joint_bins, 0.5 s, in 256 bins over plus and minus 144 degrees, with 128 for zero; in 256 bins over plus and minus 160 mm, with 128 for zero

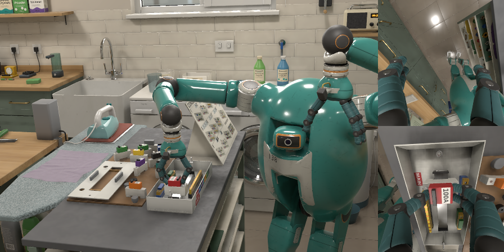R joints 87 74 -73 109 97 -84 114, 437 -257 974, 0 1 -100, 51 -86 -1, 38, tips 0 -28 145, 12 28 146, -12 27 146. L joints 120 81 -72 92 -62 115 -46, 405 305 1252, 0 0 -100, 0 -100 0, 126, tips 0 75 145, 12 -74 147, -12 -74 147. Torso joints 480. Base. Camera 1467 837 1647, -68 -67 -30, -69 72 -5

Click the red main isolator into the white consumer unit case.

128 126 127 127 127 128 128 47 128 128 128 128 128 128 128 128 128 128 128 128 128 128 128 128 255 128 128 128 128 128 128 128 128 128 128 128 128 128
